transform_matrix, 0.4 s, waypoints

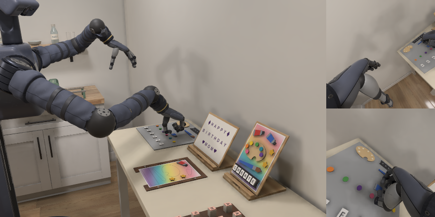R 649 -149 13, 0 0 -100, 100 7 0, 10, tips 17 29 106, 17 65 108, 7 43 74, -10 40 66, -22 39 60. L 498 168 280, 0 0 -100, -100 0 0, 96, tips 15 12 123, 21 -106 124, 4 -106 125, -13 -107 122, -28 -104 102. Camera 254 -1282 495, 28 91 -29, 95 -30 -4
right matrix: -0.068 0.998 0.001 0.649 0.998 0.068 0.002 -0.149 0.002 0.001 -1.000 0.013; gripper: 0.010; thumb: 0.017 0.029 0.106; index: 0.017 0.065 0.108; middle: 0.007 0.043 0.074; ring: -0.010 0.040 0.066; little: -0.022 0.039 0.060
left matrix: 0.000 -1.000 -0.001 0.498 -1.000 0.000 0.000 0.168 0.000 0.001 -1.000 0.280; gripper: 0.096; thumb: 0.015 0.012 0.123; index: 0.021 -0.106 0.124; middle: 0.004 -0.106 0.125; ring: -0.013 -0.107 0.122; little: -0.028 -0.104 0.102

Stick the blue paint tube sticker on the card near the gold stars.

right matrix: -0.066 0.998 0.001 0.649 0.998 0.066 0.002 -0.152 0.001 0.001 -1.000 0.003; thumb: 0.018 0.029 0.106; ring: -0.010 0.040 0.065; little: -0.021 0.039 0.059
